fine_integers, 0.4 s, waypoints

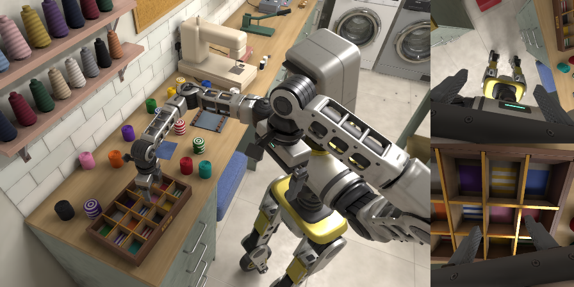R 461 -305 87, 0 0 -100, -66 -75 0, 73. L 267 83 483, 0 0 -100, 0 -100 0, 110. Base. Camera 582 379 993, -34 -61 -71, -88 48 1
46141,-30493,8671,-29368,11113,31,7271,26708,8269,48264,-31416,-1,0,11000,0,0,0

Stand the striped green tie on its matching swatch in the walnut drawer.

41914,-33118,9101,-31056,4437,67,7271,26701,8267,48241,-31423,-10,-7,11000,12,7,4
